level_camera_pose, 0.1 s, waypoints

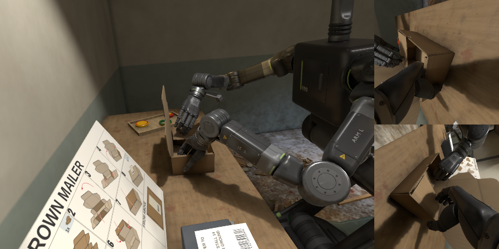R -37 390 889, -54 84 -1, 2 0 -100, 61, tips 15 9 125, 20 86 125, 4 85 125, -13 85 122, -27 87 109. L -31 449 680, -62 77 -18, -9 -30 -95, 3, tips 19 -43 122, 19 -62 123, 4 -59 123, -12 -57 120, -27 -61 109. Base. Camera 1277, -2 39 92, 100 6 0
R491598472446584499502500400061t500500500i500500500m500500500r500500500l500500500 L492612420438577482491470405003t500500500i500500500m500500500r500500500l500500500 B500500500

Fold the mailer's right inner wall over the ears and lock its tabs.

R491599472447585499501500400052t500504500i501494501m500495500r500495500l500495500 L493614420439577482490470405001t497474486i501516494m500502499l499500500
